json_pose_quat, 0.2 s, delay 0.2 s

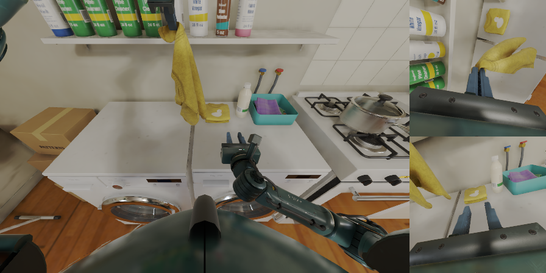R 468 -108 1004, 99 0 -17, -1 -100 -1, 30. L 567 83 1317, 64 0 -77, -77 2 -64, 3. Base. Head 0 45. Camera 111 1 1358, 71 0 -71, 0 -100 0
{"right": {"position": [0.468, -0.108, 1.004], "rotation": [0.004, -0.765, 0.007, -0.644], "gripper": 0.030}, "left": {"position": [0.567, 0.083, 1.317], "rotation": [0.241, -0.660, 0.672, -0.236], "gripper": 0.003}, "base": [0.000, 0.000, 0.000], "head": [0.000, 0.784]}

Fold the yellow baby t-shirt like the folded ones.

{"left": {"position": [0.566, 0.083, 1.317], "rotation": [0.241, -0.660, 0.671, -0.236], "gripper": 0.000}, "base": [-0.015, 0.050, -0.001]}
